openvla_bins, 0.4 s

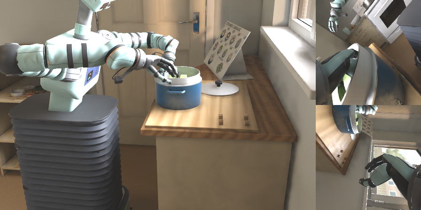R 41 -90 1090, 77 62 12, 35 -59 73, 31, tips 13 18 105, 18 61 105, 3 62 106. L 30 -91 1562, 1 97 23, 16 -22 96, 79, tips 12 7 104, 17 -85 105, 3 -85 105. Base. Camera 589, -3 -93 -37

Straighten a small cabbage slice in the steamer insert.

128 128 128 128 128 128 97 128 128 128 128 128 128 128 128 128 128 128 128 128 128 128 255 126 140 125 128 119 125 128 119 127 128 128 128
